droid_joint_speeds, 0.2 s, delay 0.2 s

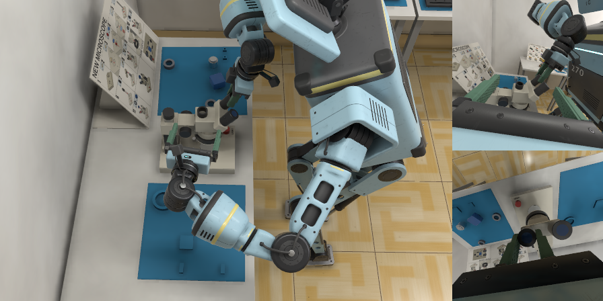R joints 140 7 -100 123 -91 80 -64, 356 22 250, 32 0 -95, 0 100 0, 33. L joints 67 56 -37 101 -33 72 -75, 451 187 307, -17 -98 -8, -98 17 0, 110. Torso joints 411. Base. Camera 370 1084 1585, 0 -55 -84, -100 -1 1

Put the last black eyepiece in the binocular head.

[0.00, 0.00, 0.00, 0.00, 0.00, 0.00, 0.00, 0.60, 0.00, 0.00, 0.00, 0.00, 0.00, 0.00, 0.00, 0.00, 0.000, 0.000, 0.000, 0.00]
